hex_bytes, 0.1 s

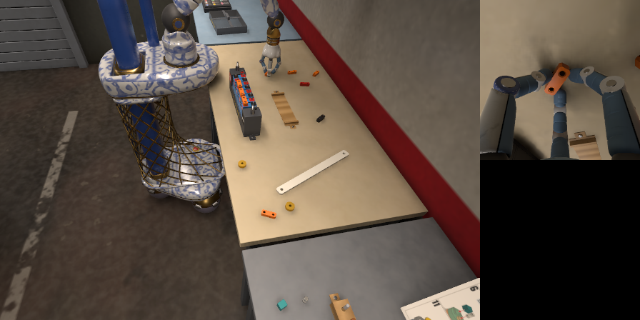R 170 741 1247, 0 100 0, 79 0 -61, 25, tips 0 -20 147, 18 11 147, -18 11 147. Base. Camera 1607, 2 75 66, 100 -3 0

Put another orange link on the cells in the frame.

800800800800800800F328007D27F67F07F77F68117F77F6800800800
